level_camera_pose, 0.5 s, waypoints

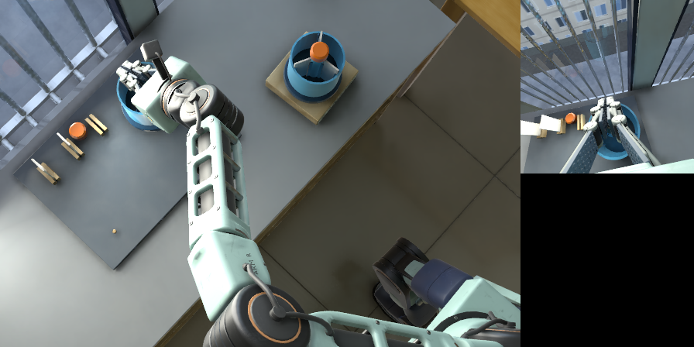R -191 1231 373, -52 73 44, 65 1 76, 2. Base. Camera 2144, 2 99 16, 100 -2 0
R452808343448573544565501576002 B500500500

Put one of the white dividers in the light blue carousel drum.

R452808343448573544565500576018
